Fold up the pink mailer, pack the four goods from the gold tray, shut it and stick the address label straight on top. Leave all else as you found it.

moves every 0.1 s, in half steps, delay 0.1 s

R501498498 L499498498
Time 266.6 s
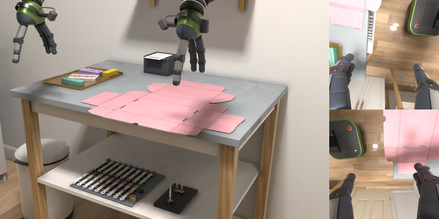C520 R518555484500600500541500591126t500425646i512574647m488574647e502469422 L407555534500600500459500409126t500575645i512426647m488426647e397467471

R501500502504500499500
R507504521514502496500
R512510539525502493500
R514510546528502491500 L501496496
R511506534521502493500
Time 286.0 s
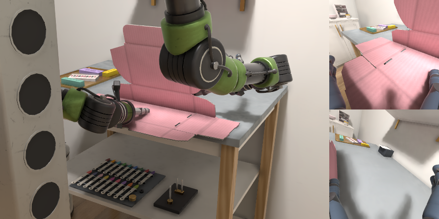C520 R541572540464515592578451539126t500400629i512600630m488600630e517537437 L465595522473529592596509526126t500602628i512399629m488398629e387538475

R470514466492504479500 Lt500504496
R478520475494502486500t500494494
R485526481496502493500t500494494
R490530485t500493493 Lt500504496
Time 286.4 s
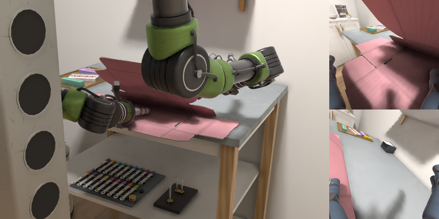C520 R536573535469523592573444539126t500401630i512600630m488600630e508539429 L465595522473529592596509526126t500602627i512399629m488398629e387539475

R491536487t500490491
R493536490t500488490 Lt500505496
R492534491t500486487
Rt500482484 Lt500504496
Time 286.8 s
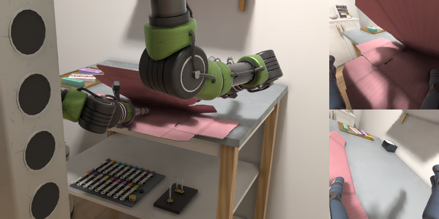C520 R536575533469524592574446539126t500407634i512600630m488600630e507539428 L465595522472529592596509527126t500603627i512399629m488398629e387538475

Rt500480481
Rt500479479
Rt500478477
R493522496t500477475 Lt500503497
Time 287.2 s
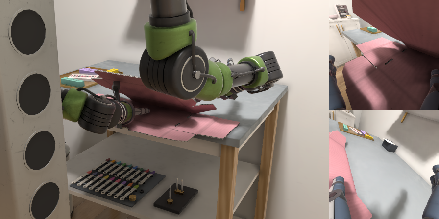C520 R536576533469524592575446539126t500405634i512600630m488600630e508539428 L465595522472529592596509527126t500603626i512399629m488398629e387539475

R491524495500498492500t500477474 Lt500503497
Rt500476472
Re493488494 Le518490497
Re493478494 L499516502e524482497
Rt500479475e495468496 Le530472496
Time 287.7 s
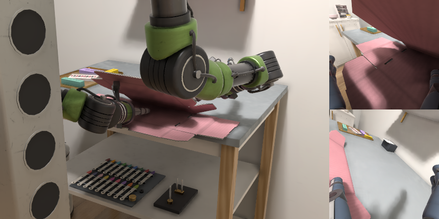C520 R536576534469524592575446539126t500403632i512600630m488600630e508539428 L465595522472529592596509526126t500603626i512399629m488398629e387538475

Rt500480476e497462497 Le535466495
Rt500481478e498456499 Le537460494
Rt500482479e501450502 Lt500503497e541454495
Rt500484480e503446503 Le545452494
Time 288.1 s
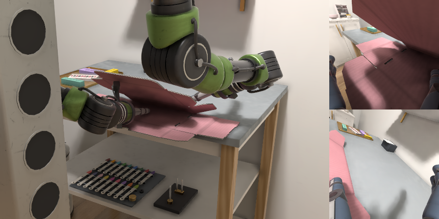C520 R536575534469523592575446539126t500402632i512600630m488600630e509533429 L465595522472529592596508527126t500603626i512399629m488398629e390533475

Rt500485482e505444506 Lt500502497e550450494
R490526491t500486483e506444508 Le552448494
Rt500487483e508442509 L497514503t500503497e554448493
Rt500487484e511442512 Le556446493
